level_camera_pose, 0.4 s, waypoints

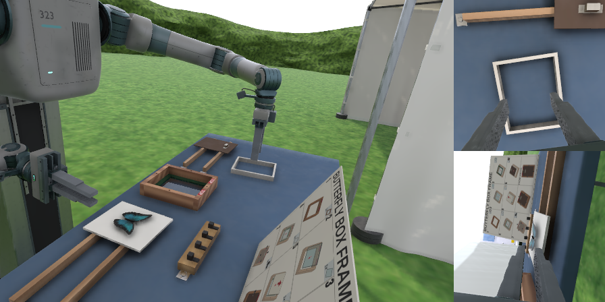R -287 380 576, 92 13 -37, -12 99 5, 16. L 143 364 924, -1 100 0, 24 0 97, 68. Base. Camera 434, 4 37 93, 99 -10 0
R428595394592513463488599505016 L536591481499600500524500597068 B500500500

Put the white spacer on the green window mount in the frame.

L536592482500600500524500597068
